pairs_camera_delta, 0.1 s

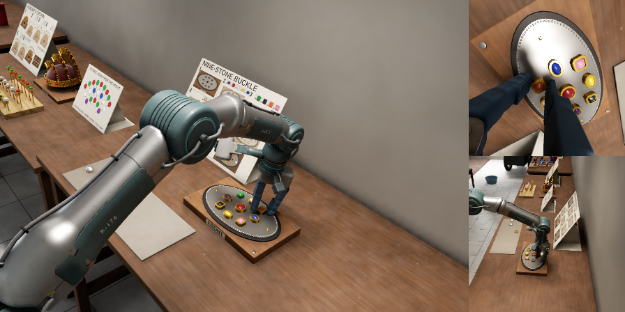R 63 144 1153, -24 81 54, -97 -23 -8, 27. Base. Camera 785, 7 -84 -54

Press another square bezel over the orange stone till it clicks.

position x=+0 y=-1 z=+0 rotation rx=+0.2 ry=+0.0 rz=+0.0 grip=-14 | base forward=+0 left=+0 turn_left=+0.0
